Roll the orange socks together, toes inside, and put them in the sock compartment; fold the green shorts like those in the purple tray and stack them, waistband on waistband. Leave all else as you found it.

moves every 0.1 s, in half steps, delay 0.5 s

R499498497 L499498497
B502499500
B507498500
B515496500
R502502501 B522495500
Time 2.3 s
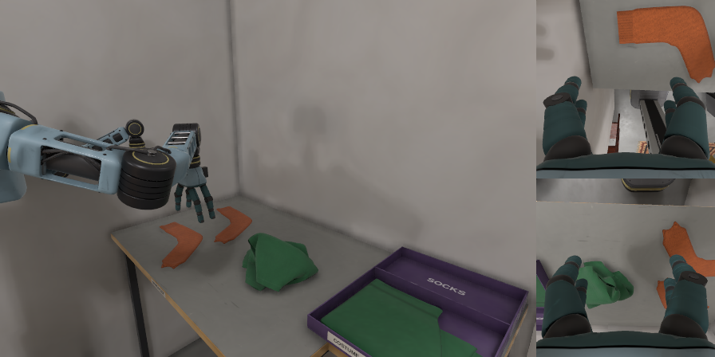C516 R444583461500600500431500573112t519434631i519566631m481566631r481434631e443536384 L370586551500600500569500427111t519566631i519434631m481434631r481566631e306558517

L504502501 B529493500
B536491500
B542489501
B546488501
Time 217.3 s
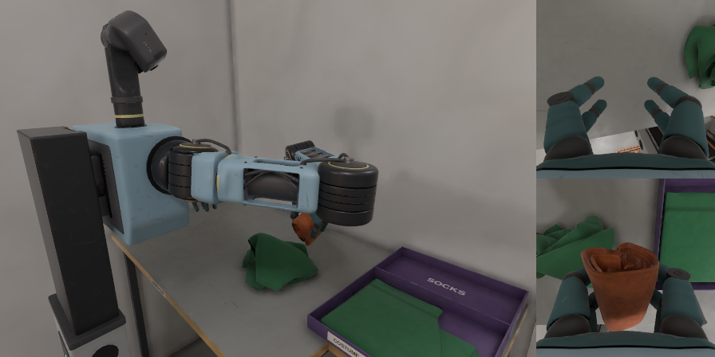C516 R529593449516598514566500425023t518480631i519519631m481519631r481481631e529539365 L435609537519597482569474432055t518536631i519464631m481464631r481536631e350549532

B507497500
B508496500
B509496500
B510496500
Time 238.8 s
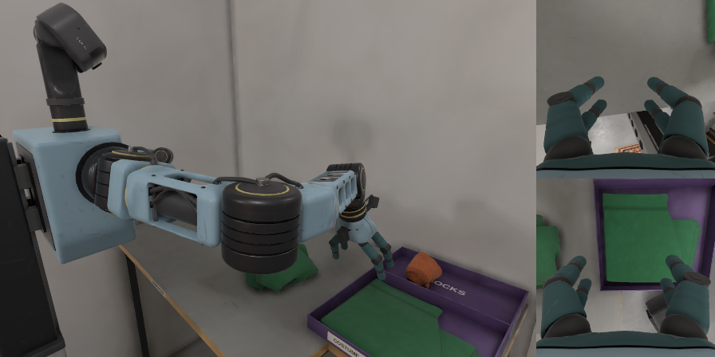C516 R551595409526594523566500425104t518440631i519560631m481560631r481440631e498537333 L410609521519596482569474432055t518536631i519464631m481464631r481536631e327550517

hold
hold
hold
hold
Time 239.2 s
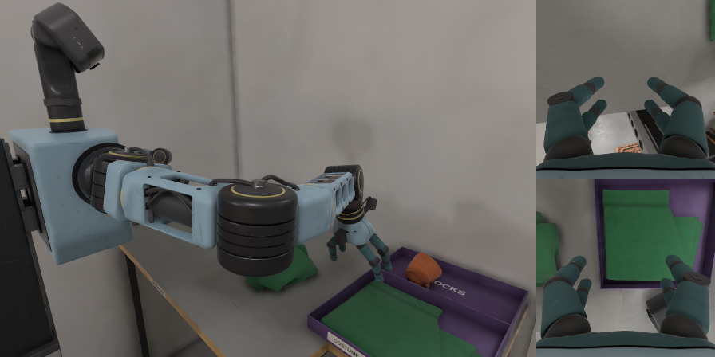C516 R551596408525594522566500425104t518440631i519560631m481560631r481440631e495537332 L410609521519597482569474432055t518536631i519464631m481464631r481536631e324550516

hold
hold
hold
B503499500
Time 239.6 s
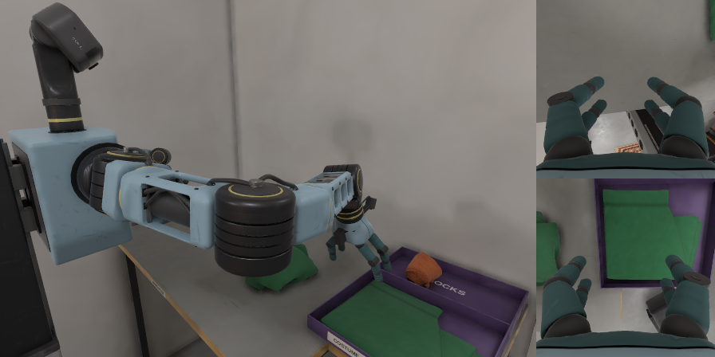C516 R550595408526594522566500425104t518440631i519560631m481560631r481440631e495537331 L409609521519597482569474432055t518536631i519464631m481464631r481536631e324549515

B512496500
B526491500
B539486500
B545484500
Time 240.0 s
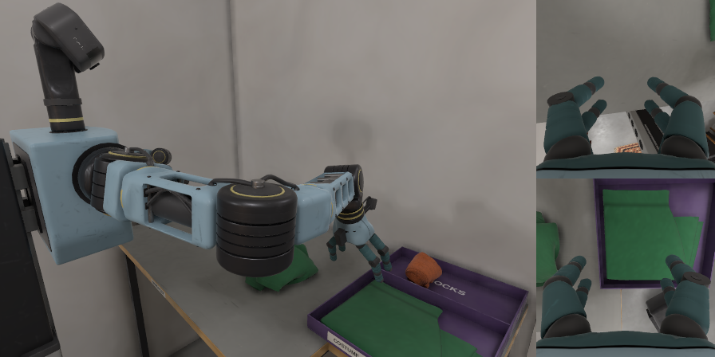C516 R550596408525594522566500425104t518440631i519560631m481560631r481440631e495537331 L410609521519597482569474432055t518536631i519464631m481464631r481536631e324549515

B544485500
B537487500
B525491500
hold
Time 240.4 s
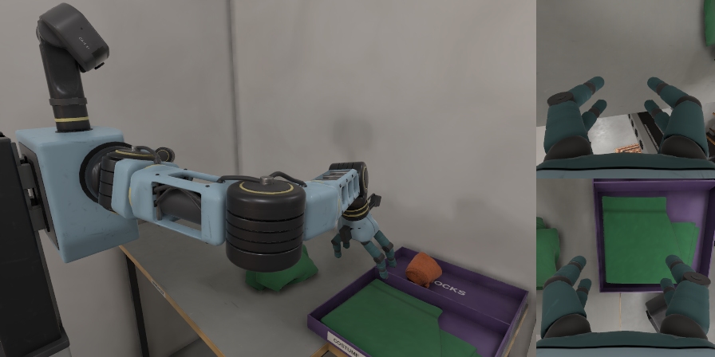C516 R555594411526594523566500425104t518440631i519560631m481560631r481440631e500537334 L415609523519596482569474432055t518536631i519464631m481464631r481536631e329550518

hold
hold
hold
hold
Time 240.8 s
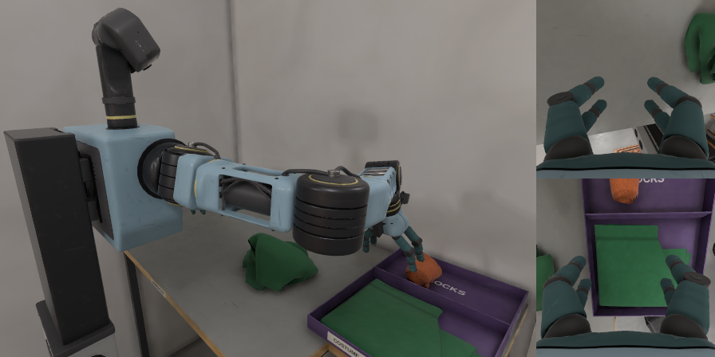C516 R575596419525594522566500425104t518440631i519560631m481560631r481440631e517537341 L434610532518597482569474432055t518536631i519464631m481464631r481536631e346549525

hold
hold
hold
hold
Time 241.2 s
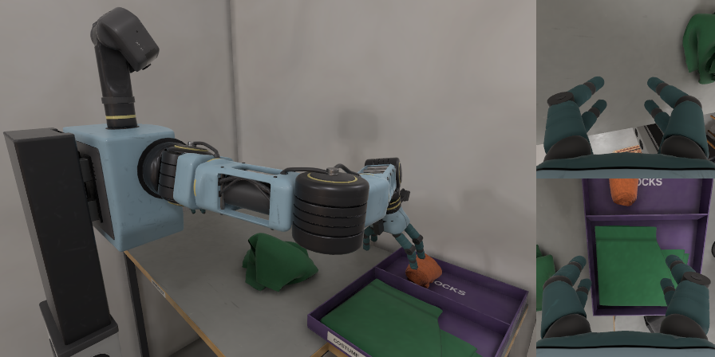C516 R573595418526594523566500425104t518440631i519560631m481560631r481440631e519537342 L433609531519596482569474432055t518536631i519464631m481464631r481536631e348549526

hold
hold
R499500504i500499500m500499500r500501500 L503498499
R491498518t500502500i500496501m500495501r500504501 L517494496501500498500
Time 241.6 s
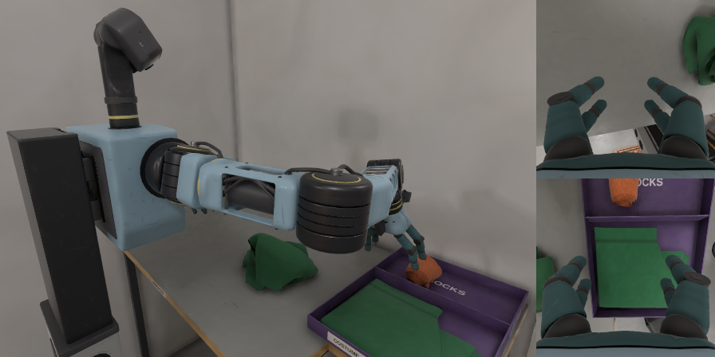C516 R575596419525594522566500425104t518440631i519560631m481560631r481440631e519537342 L434609532519597482569474432055t518536631i519464631m481464631r481536631e349549526

R483498536501500503500t500509502i500486503m500486503r500514503 L533488494502498494500
R478498554500500504500t500504500i500494501m500493501r500506501 L549486491501498492500
R477500564500500506500t500512502i500481502m500480502r500520502 L559484491502498490500
R476502570500500506500t500499499i500502499m500501499r500498499 L565484489502498490500
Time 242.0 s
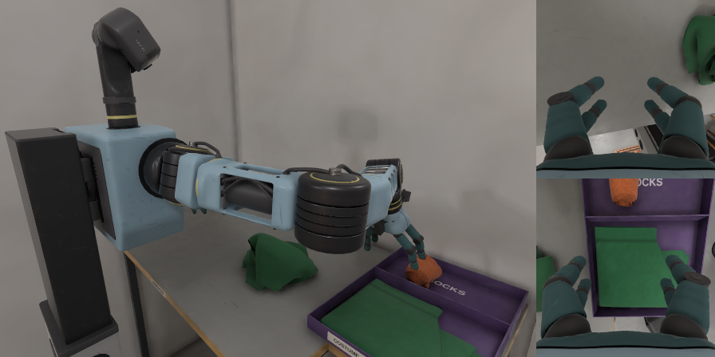C516 R574596419525594522566500425104t518440631i519560631m481560631r481440631e519537342 L434609532519597482569474432055t518536631i519464631m481464631r481536631e349549526

R473502573501500507500t500509500i500488500m500488500r500512500 L567486488502498490500r500499500
R471502577t500498498i500506497m500507497r500493497 L572486488502496490500t500499500
R467502582501498507500t500505500i500494499m500493499r500506499 L575490485503496488500
R468504586501498507500t500499499i500504498m500505498r500495498 L581490485503496488500
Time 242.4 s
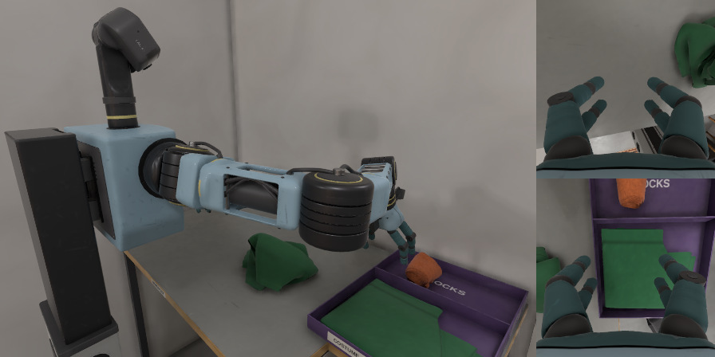C516 R572595425524594522566501425089t518446632i519552633m481551633r481449633e521538345 L439608531521596483569472433055t518536631i519464631m481464631r481536631e351552527

R466504590501498507500t500506500i500492500m500491500r500508500 L585494482503498486500t500499500i500502500m500502500r500498500
R465506594501500507500t500502499i500501499m500502499r500499499 L588496484503498488500i500501500m500501500r500499500
R465506594501500509500t500506500i500490499m500489499r500510499 L589500482502498490500
R465510594503500510500t500502499i500500499m500502499r500499499 L589502482
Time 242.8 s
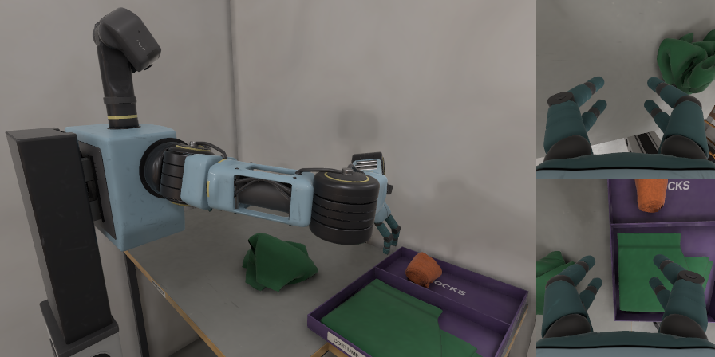C516 R568596437521595522566503425078t518451632i519546633m481545632r481455633e525540353 L451605529527595484568470433055t518536631i519464631m481464631r481536631e359557529

R465512594503498510500t500508500i500489499m500488499r500511499e512508589 L587506481502498494500
R466518590503498510500t500501500i500501500m500502500r500499500 L585510480502498494500
R467520588501498509500t500501500i500499500m500499500r500501500 L584512480
R469522582501500509500t500501500i500502500m500503500r500498500 L579514480500498496500
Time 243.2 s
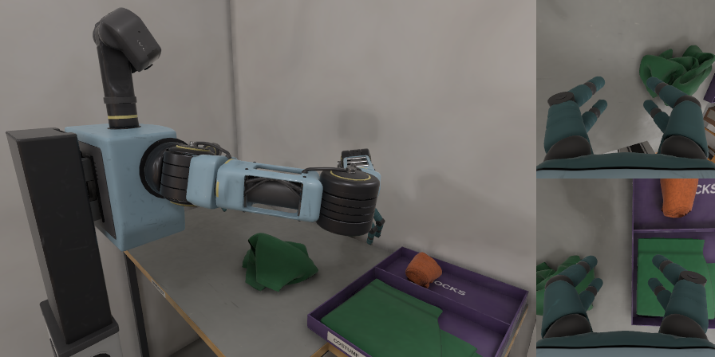C516 R562597452516596523566507425072t518455631i519543632m481542632r481457632e529542365 L466605527533593485567466434054t518535631i519465631m481465631r481535631e370563530

R471522579501500509500t501500500i500499500m500499500r500501500 L574516482
R472522571501500507500t500505499i500492499m500492499r500508499 L569518482500500496500
R473522567501500507500t500504500i500497500m500498500r500503500 L565520483501500496500t500499500i500502500m500502500r500498500
R475522563501500507500t500509500i500488499m500488499r500512499 L560520485i500501500m500501500r500499500
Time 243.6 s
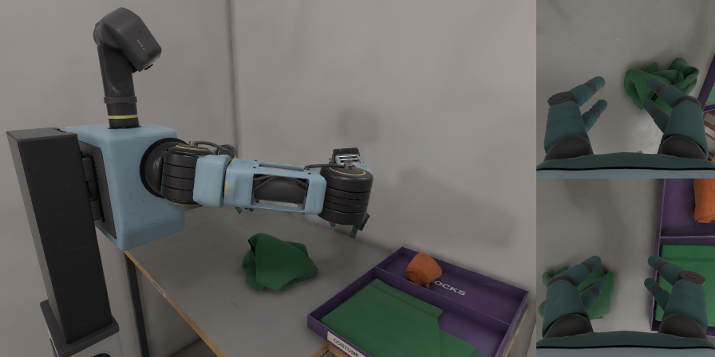C516 R557600468510597523566511426061t518460631i519538631m481536631r481463631e531544379 L480606525535593486567465434053t518535631i519465631m481465631r481535631e384567529

R477520558502500505500t500501500i500501500m500502500r500499500 L553518485501498496500
R484514541503500503500t500499500 L536514491
L519506495
hold
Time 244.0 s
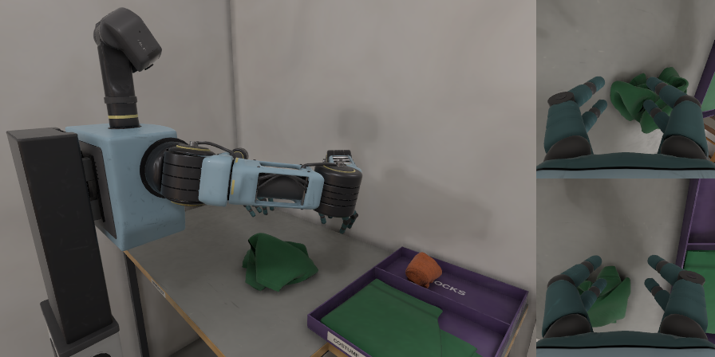C516 R552604481505597523566514426056t519463631i519535631m481534631r481465631e531546392 L493609522537592486566463435053t518535631i519465631m481465631r481535631e396569526

R496498499
hold
hold
R486508499496498500500t500498500i500503500m500502500r500497500
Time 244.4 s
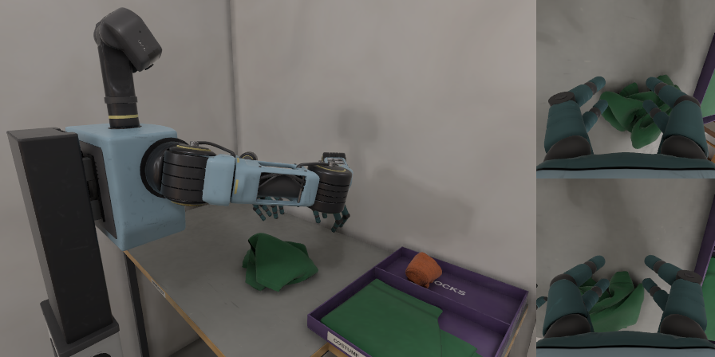C516 R549607490502597524565517426052t519465631i519533631m481534631r481467631e528548402 L502612520538592486566463435052t518534631i519466631m481466631r481534631e404570523

R473518498493498501500t500496500i500505500m500504500r500495500
R460528497489498500500
R457534496487498499500t500495500i500505500m500505500r500495500
R455540495487496501500
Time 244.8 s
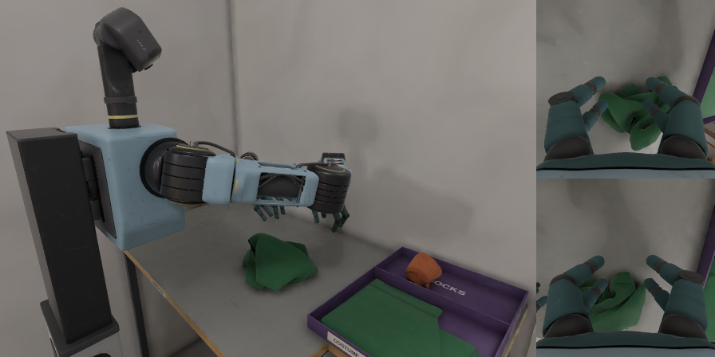C516 R549607490502597524565517426054t519465631i519535631m481535631r481465631e528549402 L502612520538591487566463435052t518534631i519466631m481466631r481534631e405570523

R455546495485496500500t500495500i500505500m500506500r500495500
R459552494484496502500r500496500
R464556494484498502500t500497500i500504500r500496500
R471560493485498500500
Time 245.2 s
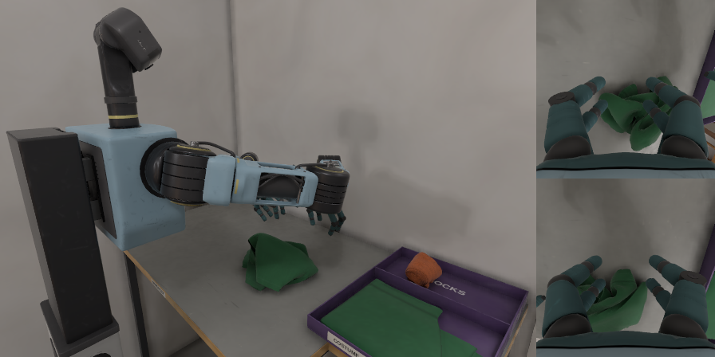C516 R545610490501598520566514426061t519461631i519539631m481538631r481461631e527549403 L502612520538591487566463435052t518534631i519466631m481466631r481534631e405570523

R475562492487498501500
R481562493489500500500
R484560491489500500500
R488558493492500499500
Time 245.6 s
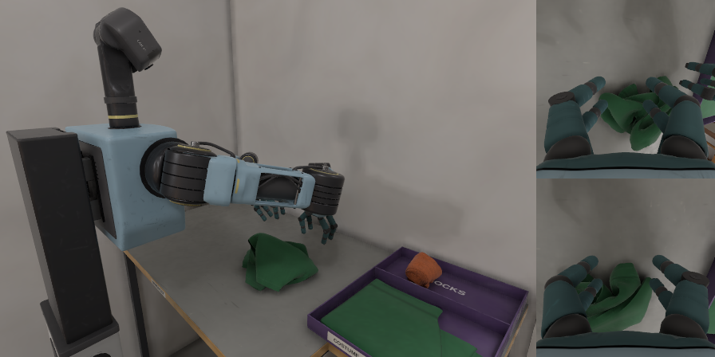C516 R538618489501599512567508426071t519456631i519543631m481544631r481457631e526552406 L502612520538591487566463435052t518534631i519466631m481466631r481534631e405570523

R491550494492500499500
R493536495
hold
hold
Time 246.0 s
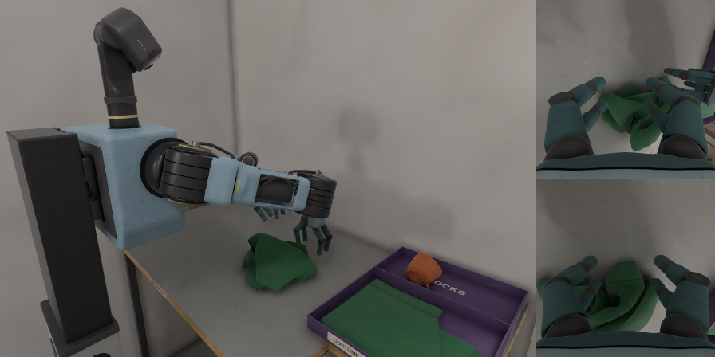C516 R534629488500600504568503426074t519455631i519545631m481544631r481455631e523555411 L502612520538591487566463435052t518534631i519466631m481466631r481534631e405570523

hold
hold
R498500499
R498502499
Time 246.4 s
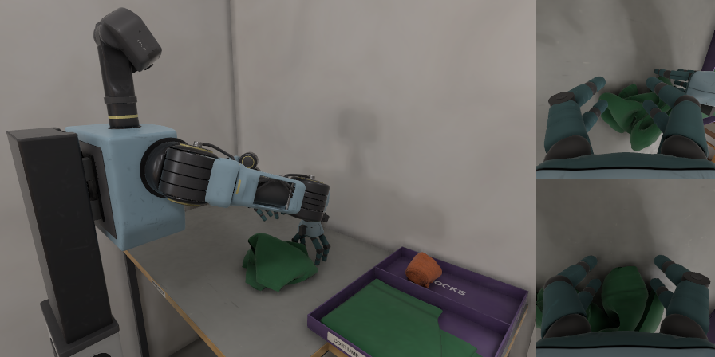C516 R533637487500600500568500426074t519455631i519545631m481544631r481455631e520559414 L502612520538591487566463435052t518534631i519466631m481466631r481534631e405570523

R498506499
R499508497
R499508497
R499508497
R499506497
R499506497
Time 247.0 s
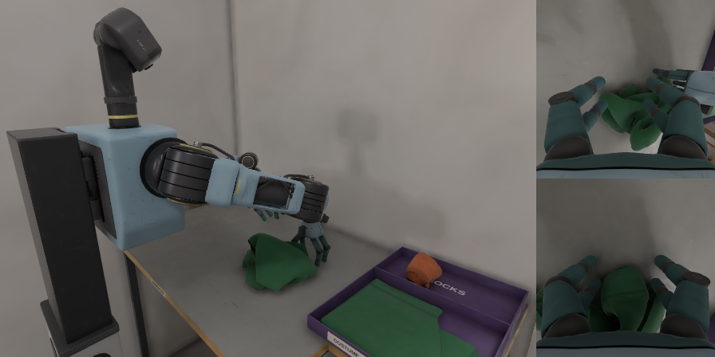C516 R533637487500600500568500426074t519455631i519545631m481544631r481455631e519559415 L502612520538591487566463435052t518534631i519466631m481466631r481534631e405570523

R498506499
R498508499
hold
R499498497
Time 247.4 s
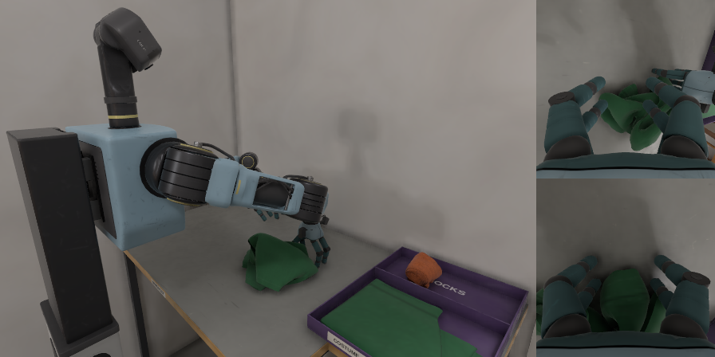C516 R533639487500600500568500426074t519455631i519545631m481544631r481455631e519560415 L502612520538591487566463435052t518534631i519466631m481466631r481534631e405570523

hold
hold
hold
hold
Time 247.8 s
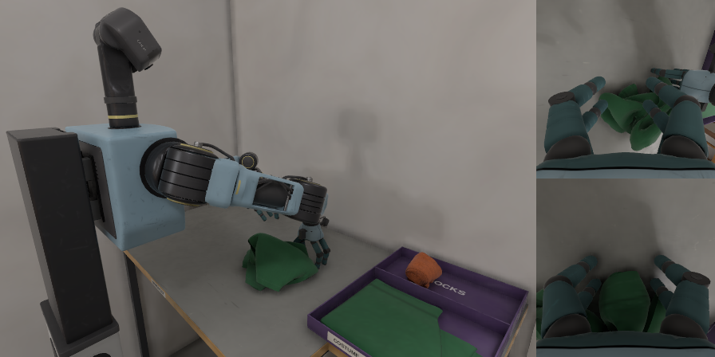C516 R533640487500600500568500426074t518455631i519545631m481544631r481455631e518561415 L502612520538591487566463435052t518534631i519466631m481466631r481534631e405570523

hold
R496498499t500502500i500497500m500497500r500503500
Rt500508500i500487500m500487500r500513500
Rt500516499i500476498m500476498r500524498
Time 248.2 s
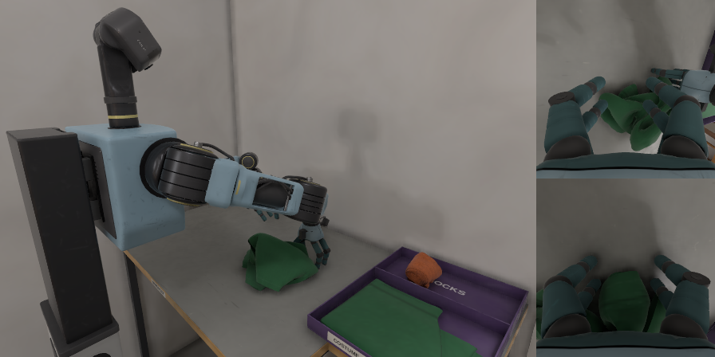C516 R533640487500600500568500426074t519455631i519545631m481545631r481455631e518561415 L502612520538591487566463435052t518534631i519466631m481466631r481534631e405570523

Rt500501500i500501500m500501500r500500501
Rt500498500i500505500m500505500r500496500
Rr500491501
R496500499i500503500r500494500
Rr500495500
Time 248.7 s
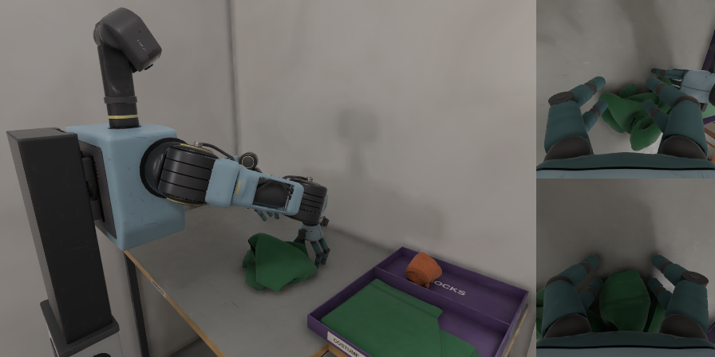C516 R533640487500600500568500426062t519460631i519538631m481538631r481461631e518560415 L502612520538591487566463435052t518534631i519466631m481466631r481534631e405570523

Rt500502500i500497500m500497500r500502500
Rt500508500i500488499m500488499r500513499
R497498497t500515498i500477496m500477496r500525496
Rt500501500i500501500m500501500r500501500
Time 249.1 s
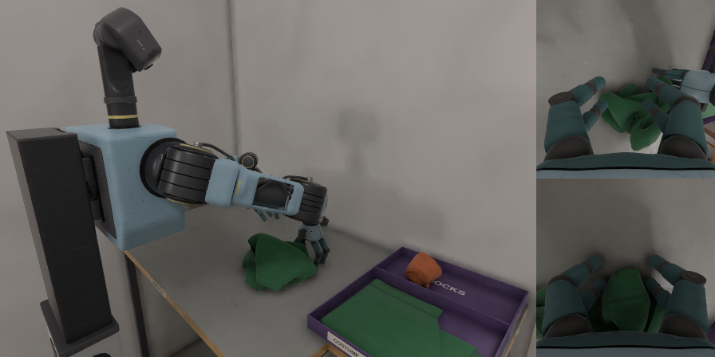C516 R533640487500600500568500426061t519461631i519538631m481538631r481463631e518560415 L502612520538591487566463435052t518534631i519466631m481466631r481534631e405570523

Rt500498501i500504501m500505501r500496501
Rt500496501
Rm500503501
R496500499r500498500
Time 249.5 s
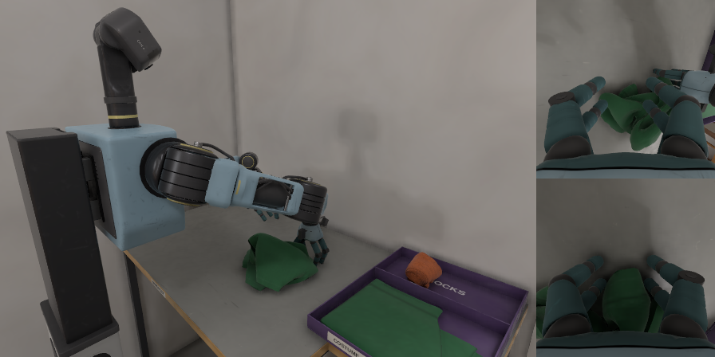C516 R533640487500600500568500426050t519466631i519532631m481532630r481467631e518560415 L502612520538591487566463435052t518534631i519466631m481466631r481534631e405570523

Rt500502500i500498500m500498500r500502500
Rt500508499i500488498m500488498r500512498
Rt500515496i500478494m500477494r500523494
Rt500519495i500472491m500472491r500528491
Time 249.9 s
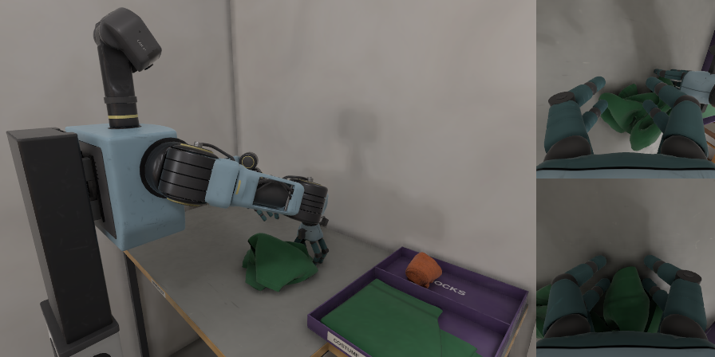C516 R533640487500600500568500426048t519467631i519532631m481533631r481468631e519560415 L502612520538591487566463435052t518534631i519466631m481466631r481534631e405570523

R499498497t500498501i500504501m500504501r500496501
R497498497t500492503i500513504m500514504r500485504
Ri500516505m500519505r500480505
Rm500508502r500491502
Rm500501501r500497501
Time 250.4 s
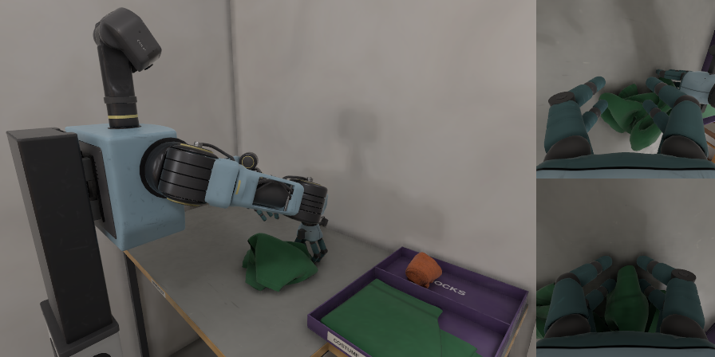C516 R532640487500600500568500426023t519478629i519518628m481519628r481482629e518561415 L502612520538591487566463435052t518534631i519466631m481466631r481534631e405570523

hold
Rm500498500
Rr500501500
Rt500501500i500499500m500497499r500502500
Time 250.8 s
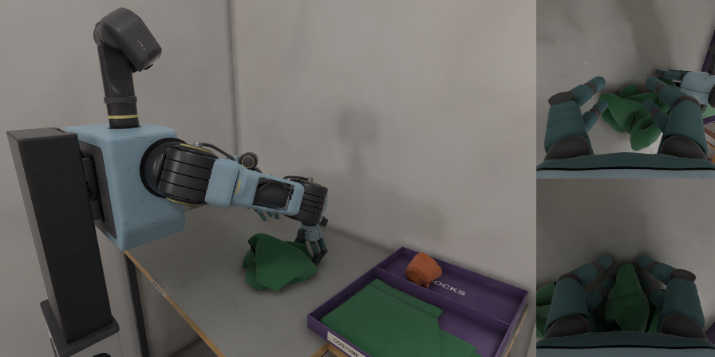C516 R532640487500600500568500426034t519474631i519524630m481527631r481473631e519560415 L502612520538591487566463435052t518534631i519466631m481466631r481534631e405570523

Rt500506499i500490498m500489498r500510498
R499498497t500513497i500480494m500480494r500521494
R499498497t500519494i500472489m500473489r500529489
Rt500513496i500482493m500482493r500519493
Rt500493503i500512505m500512505r500489504
Rt500488505i500519507m500516506r500485505
Rt500489504i500518507m500517506r500484505
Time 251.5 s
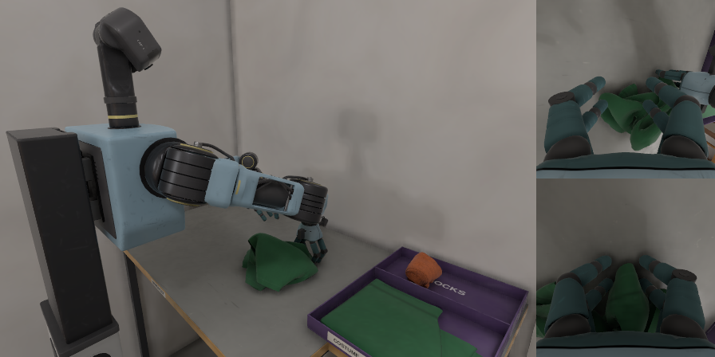C516 R532640487500600500568500426032t519475631i519524631m481524631r481474631e519560415 L502612520538591487566463435052t518534631i519466631m481466631r481534631e405570523

Rt500496501i500508502m500507502r500493502
Ri500501500m500501500r500499500
R497500497t500502499i500497499m500496499r500503499
Rt500507498i500489497m500488497r500512497
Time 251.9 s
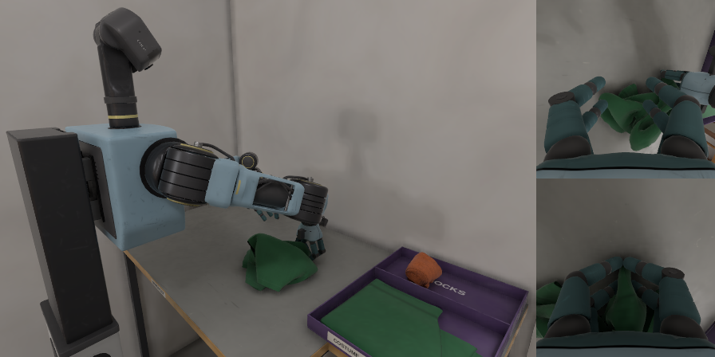C516 R532639487500600500568500426002t519488628i519506626m481511627r481489628e519560415 L502612520538591487566463435052t518534631i519466631m481466631r481534631e405570523

Rt500514495i500479492m500478492r500522492
Rt500518493i500473487m500472487r500528487
Rt500513495i500481491m500480490r500520491
Rt500493504i500508505m500505503r500495503
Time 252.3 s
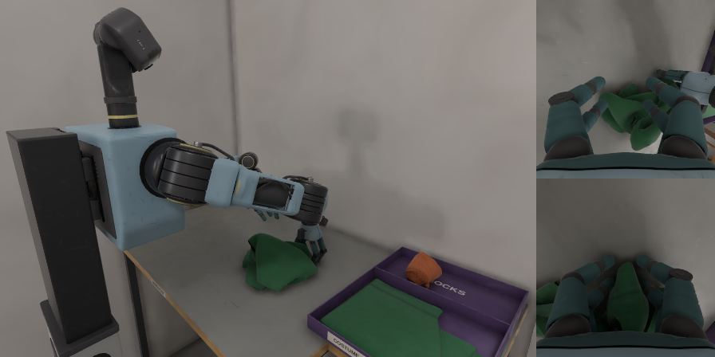C516 R532639487500600500568500426027t519478631i519522631m481523632r481476632e519560415 L502612520538591487566463435052t518534631i519466631m481466631r481534631e405570523

R499498497t500498502i500501502m500498501r500502501
Rt500504499i500493498m500491497r500509497
Rm500488496r500512496
R496498499t500511495i500484492m500481491r500519491
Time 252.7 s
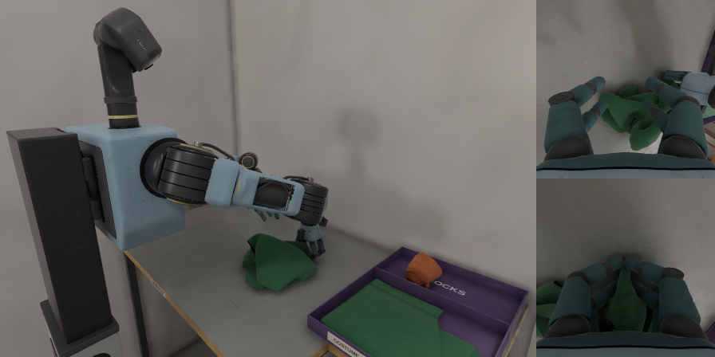C516 R532639486500600500568500426000t519490627i519506626m481509627r481490628e519560415 L502612520538591487566463435052t518534631i519466631m481466631r481534631e405570523

Rt500511495i500484491m500481490r500520490
Rt500513494i500481489m500478487r500523487
Rt500513494
R497498497m500478487
Rt500513494i500481489
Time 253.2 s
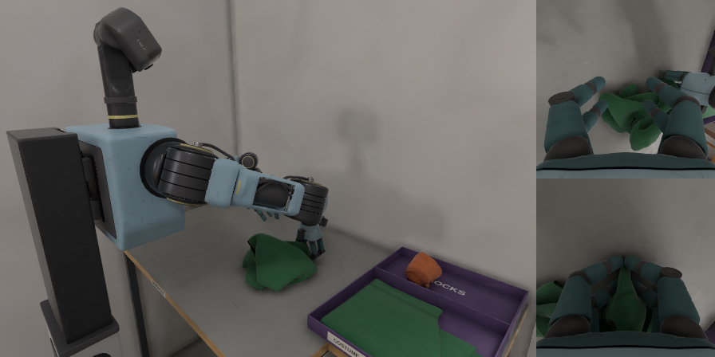C516 R532639486500600500568500426000t518490629i519506628m481509629r481489629e519560414 L502612520538591487566463435052t518534631i519466631m481466631r481534631e405570523

hold
hold
hold
hold
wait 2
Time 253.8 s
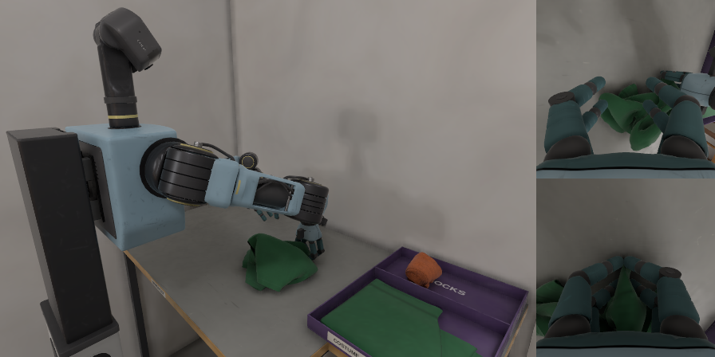C516 R532639486500600500568500426000t518490628i519505628m481508629r481490629e519560414 L502612520538591487566463435052t518534631i519466631m481466631r481534631e405570523

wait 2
R499480497
R500462496
R500446494r500523487
R500440494
R501434492
R502430490
R503426488
R501422486502500501500
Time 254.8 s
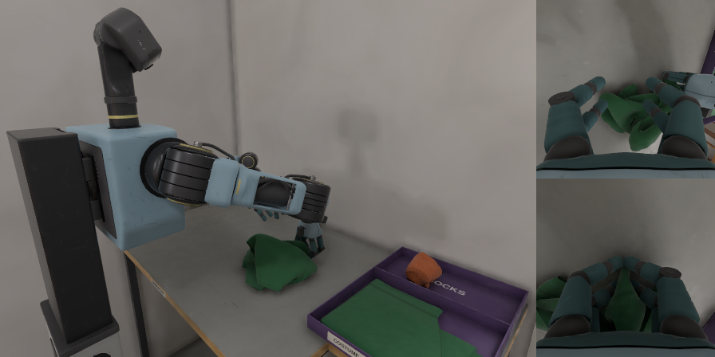C516 R532636486500600500568500426000t518490628i519505628m481508629r481490629e520559413 L502612520538591487566463435052t518534631i519466631m481466631r481534631e405570523

R501418486507500499500
R501416481512502498500
R500414478514502497500
R498412473516502498500
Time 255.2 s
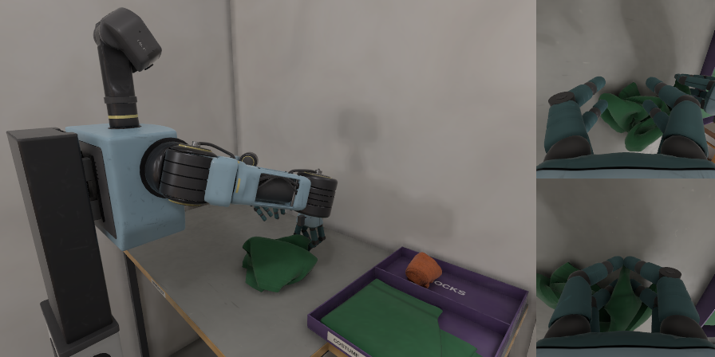C516 R532625485501600500568500426000t518490628i519505628m481508629r481490629e523555410 L502612520538591487566463435052t518534631i519466631m481466631r481534631e405570523

R498412473517502496500
R497414471517502496500
R495418470517502496500
R494422467514502497500
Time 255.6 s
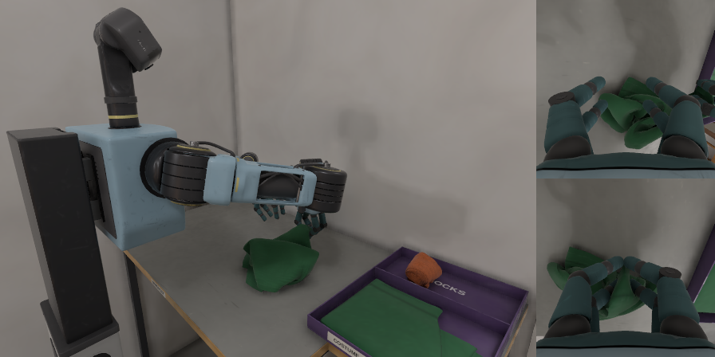C516 R533612483502600505567502426000t518490628i519505628m481508629r481490629e527550405 L502612520538591487566463435052t518534631i519466631m481466631r481534631e405570523

R494426467514502497500
R496430468514502497500
R496434468512502498500
R496438468512502498500
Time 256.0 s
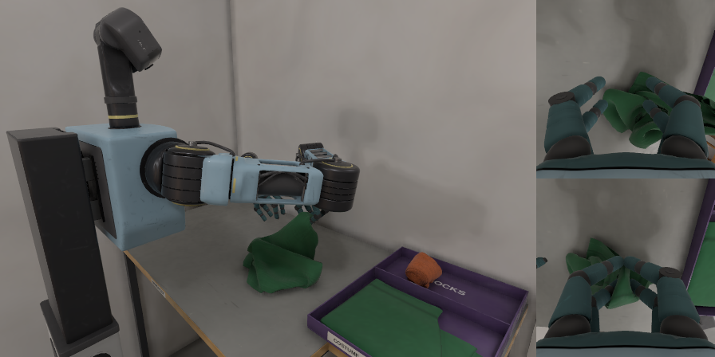C516 R533598479504599514566508426000t519490628i519505628m481508629r481490629e530545395 L502612520538591487566463435052t518534631i519466631m481466631r481534631e405570523

R493442469510502497500
R494448472510502497500
R496464479r500524487
R496480488504500500500
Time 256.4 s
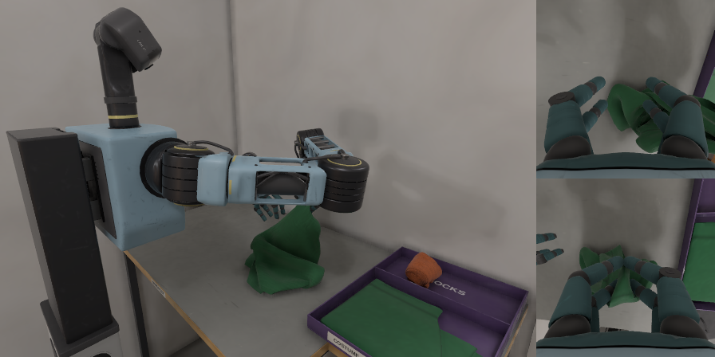C516 R532586474507597523566513426000t519490628i519505628m481508629r481490629e532541386 L502612520538591487566463435052t518534631i519466631m481466631r481534631e405570523

hold
hold
R498498499
hold
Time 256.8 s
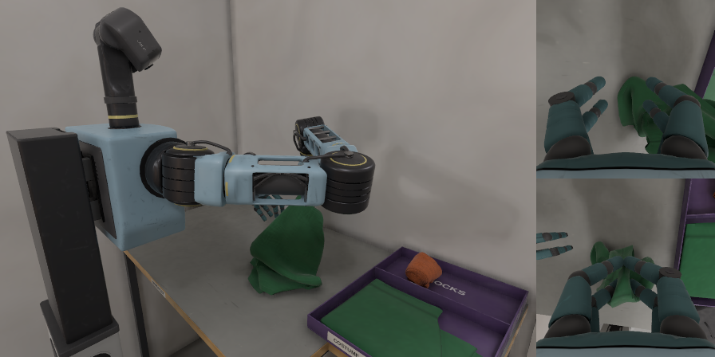C516 R532577469509595529565517426000t519490628i519505628m481508629r481490629e532538379 L502612520538591487566463435052t518534631i519466631m481466631r481534631e405570523

hold
hold
hold
hold
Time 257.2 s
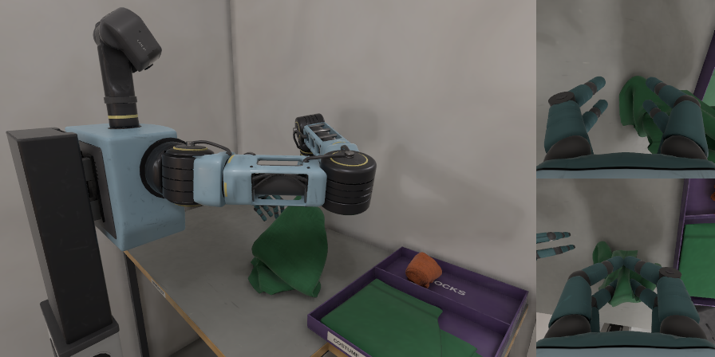C516 R532576468509595530565518426000t519490628i519505628m481508629r481490629e532538377 L502612520538591487566463435052t518534631i519466631m481466631r481534631e405570523

hold
hold
hold
hold
